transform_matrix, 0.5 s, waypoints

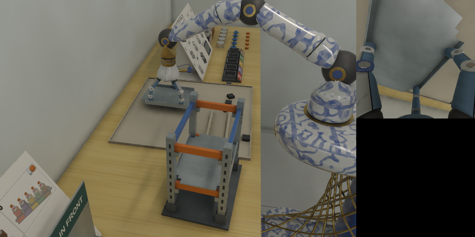R 652 -131 57, 1 1 -100, 6 100 1, 141, tips 0 -91 142, 62 37 145, -62 38 144. Base. Camera 367 1050 749, 17 -82 -55, -98 -20 0
matrix: -0.998 0.057 0.010 0.652 0.057 0.998 0.013 -0.131 -0.009 0.014 -1.000 0.057; gripper: 0.141; thumb: 0.000 -0.091 0.142; index: 0.062 0.037 0.145; middle: -0.062 0.038 0.144
base: 0.000 0.000 0.000

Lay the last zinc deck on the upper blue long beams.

matrix: -0.998 0.057 0.010 0.646 0.057 0.998 0.011 -0.117 -0.009 0.011 -1.000 0.111; gripper: 0.142; thumb: 0.000 -0.113 0.127; index: 0.068 0.052 0.140; middle: -0.068 0.052 0.140
base: 0.000 -0.001 0.000
